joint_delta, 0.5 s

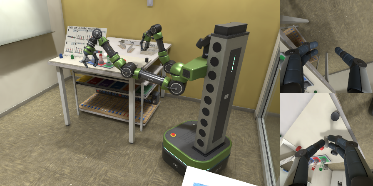R joints -32 84 78 -21 -106 -161, 654 92 896, 27 16 -95, -96 2 -27, 7, tips 0 -12 145, 12 12 147, -12 12 146. L joints 34 94 47 -34 -111 -147, 593 639 866, 0 0 -100, 2 100 0, 44, tips 0 31 145, 12 -30 146, -12 -30 146. Torso joints 40. Base. Camera -882 1322 1437, 70 -55 -45, -61 -79 2

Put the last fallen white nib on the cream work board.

R435556209537576495493t500505498i500496499m500496499 L500500500500500500499t500500500i500501500m500500500 B500500500
